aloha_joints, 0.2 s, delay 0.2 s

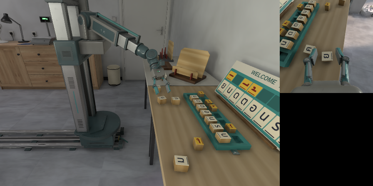R joints 38 71 56 57 132 37 66, 524 -503 73, 21 -74 -64, -96 -28 0, 56. Torso joints 695. Base. Camera 372 -1203 421, 3 89 -46, 100 -3 1
[0.667, 1.239, 0.056, 0.057, 2.305, 0.646, 1.155, 0.58, 0.695, 0.000, 0.000, 0.000]

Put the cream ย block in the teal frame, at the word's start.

[0.668, 1.234, 0.055, 0.057, 2.304, 0.643, 1.158, 0.58, 0.695, 0.000, 0.000, 0.000]
